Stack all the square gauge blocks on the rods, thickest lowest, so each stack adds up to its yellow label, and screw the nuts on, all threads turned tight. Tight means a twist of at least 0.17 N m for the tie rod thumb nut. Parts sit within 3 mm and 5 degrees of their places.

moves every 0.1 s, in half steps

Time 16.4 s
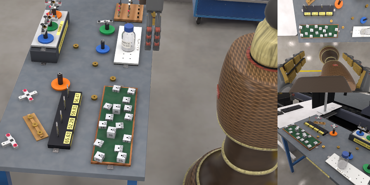C542 R519716563500600500503500600132e608598586

R502496502500500500460
R500506498500500500460
R492520491500502500460
R480544482
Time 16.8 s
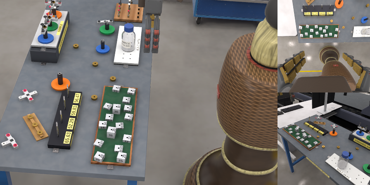C542 R518719562500600500504500600132e606598585

R465568470500504500500
R455588462498506500460
R453594459498506502460
R453594459498506502460
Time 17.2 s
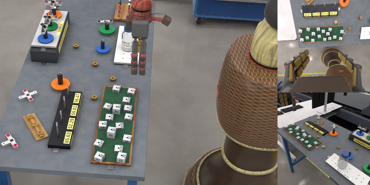C542 R508737554501600500508500600104e590605579

R455594458498504502460
R455596458498506502460
R452596457498506502460
R453596459498506502460
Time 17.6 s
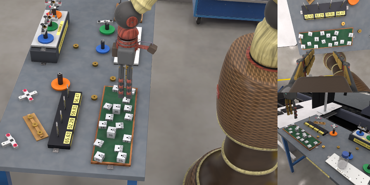C542 R498757545501600500512500599067e573616571

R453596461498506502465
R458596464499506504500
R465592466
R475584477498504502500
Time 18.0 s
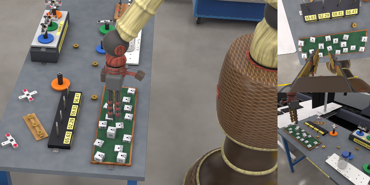C542 R490777537501600500515500599037e559630564

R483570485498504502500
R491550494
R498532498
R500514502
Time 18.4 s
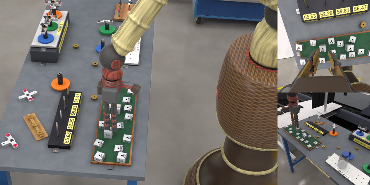C542 R488787536500600500517500599037e552639561

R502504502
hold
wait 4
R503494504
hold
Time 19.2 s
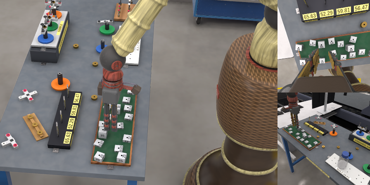C542 R488787536500600500517500599037e552639561

R503494504
hold
hold
R494486501
R484474499498498500500
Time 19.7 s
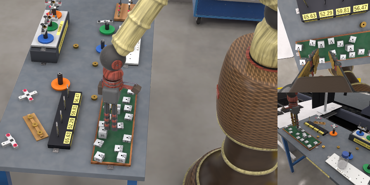C542 R488787536500600500517500599037e552639561

R467462499498496500500
R461464498500494500500
R469492498500494500500
R485522499
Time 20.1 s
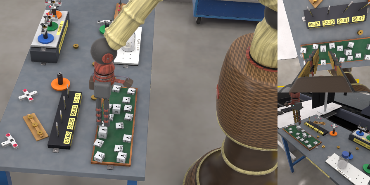C542 R480781535500600499513501599037e551639562

R500534502
R500522502
R502508502
hold
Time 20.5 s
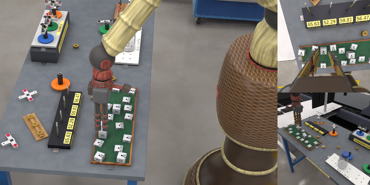C542 R480787535500600499513501599037e549643561

hold
R502512502500498500500
R502530502
R502540502
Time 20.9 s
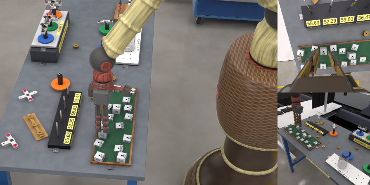C542 R480790535500600499512501599037e548645560

R500534502498500502481
R502522502
R503508504
hold
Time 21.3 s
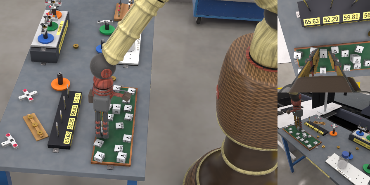C542 R480796535499600499512501599034e546648560

hold
R502498502
hold
hold
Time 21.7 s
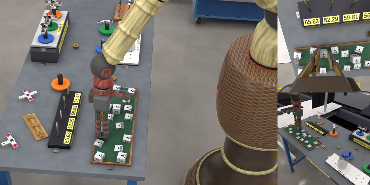C542 R480796535499600499512501599027e546648560

hold
hold
R502484502
R496468501
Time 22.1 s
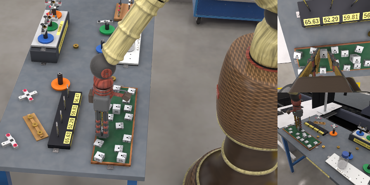C542 R480795535500600499512501599027e546648560

R473446497
R450432494500498500500
R429430492500496500500
R414436491
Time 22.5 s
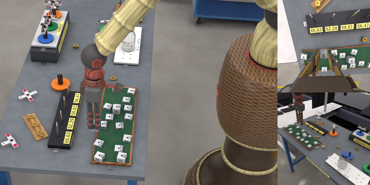C542 R471784534500600499511501599027e546646561

R408444488500496502500
R408448488500496502500
R414454489500496502500
R421462492
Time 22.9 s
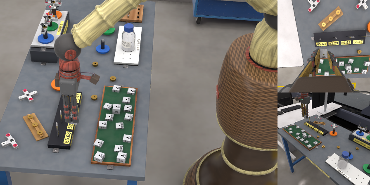C542 R452774532500600499508501600027e540653561

R435476493498498502500
R450490496498498502500
R471502498
R485508499
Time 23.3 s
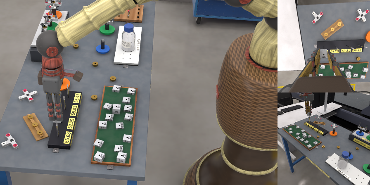C542 R441773530500600499507501600027e535663561

hold
hold
hold
hold
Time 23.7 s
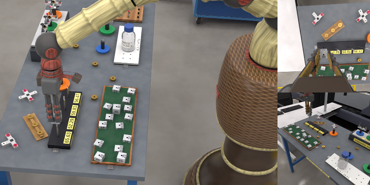C542 R440774530499600499507501600027e534664560

hold
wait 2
R504496501500498500500
R504498501
R504504501
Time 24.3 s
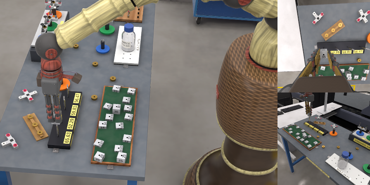C542 R441774530499600499506501600027e534664560

R502508502
R502506502
hold
hold
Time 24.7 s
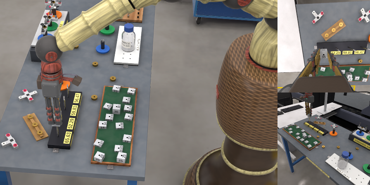C542 R440776530500600499506501600027e534665560

hold
hold
R505516503
R504538501502502500500
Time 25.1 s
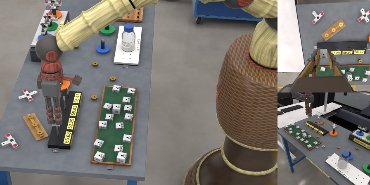C542 R441777530499600499506501600027e533666560

R505554503
R502552502
R503550504
R505544503498500500510
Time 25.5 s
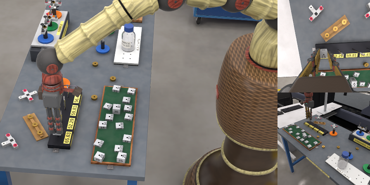C542 R440789530500600500507500600027e531673559

R505530503
R502512502
R502500502
hold
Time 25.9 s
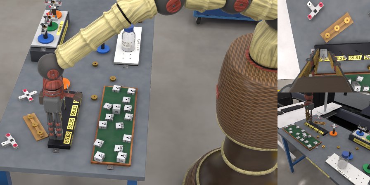C542 R440793530500600499507501600037e530676559

hold
hold
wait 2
R505480503
R513466503
